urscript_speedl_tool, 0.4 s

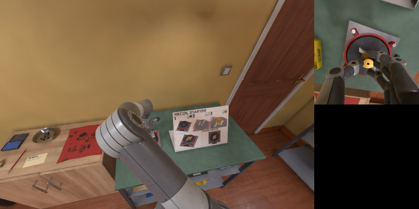R -76 758 515, 0 100 -1, 34 -1 -94, 24, tips 0 -20 174, 30 13 175, 0 27 179, -30 13 175. Base. Camera 852, 0 66 75, 100 0 0

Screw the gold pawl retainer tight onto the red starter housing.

speedl(in_tool([-0.002, 0.002, 0.000, 0.01, 0.01, -1.19]), a=5)
rq_move(189)
set_thumb([0.000, -0.026, 0.003])
set_index([0.000, 0.032, 0.005])
set_middle([0.000, 0.021, -0.001])
set_ring([0.000, 0.034, 0.005])
set_base([0.000, 0.000, 0.000])
